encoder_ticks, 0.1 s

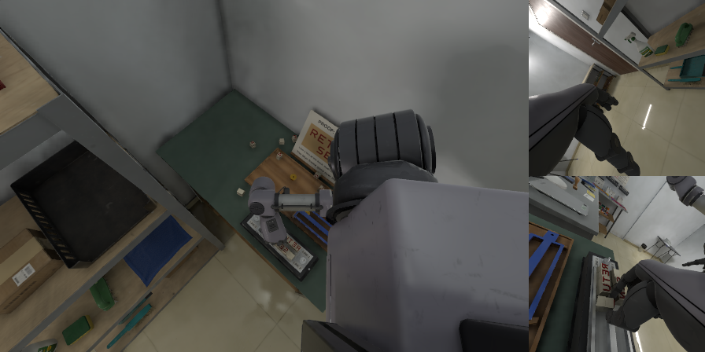R joints -27 10 107 46 -97 -115, 136 -223 857, -4 6 -100, -45 89 7, 10, tips 15 28 124, 22 63 126, 5 43 75, -11 40 66, -27 38 59. L joints -34 4 123 146 57 -149, 276 281 932, -1 34 -94, -92 -37 -12, 96, tips 15 12 123, 26 -105 124, 5 -106 125, -16 -106 122, -40 -102 103. Torso joints 661. Base. Head -83 66. Camera 167 -59 1751, 5 -40 -91, -99 -12 0
1736,2159,3263,2569,941,738,10,15,28,124,22,63,126,5,43,75,-11,40,66,-27,38,59,1656,2099,3449,3708,2699,353,96,15,12,123,26,-105,124,5,-106,125,-16,-106,122,-40,-102,103,661,0,0,2048,1101,2798

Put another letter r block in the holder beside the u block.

1740,2155,3250,2564,948,729,5,15,32,124,21,57,126,5,43,74,-11,40,67,-27,38,59,1656,2099,3449,3708,2699,353,96,15,12,123,26,-105,124,5,-106,125,-16,-106,122,-40,-102,103,661,0,0,2048,1102,2798
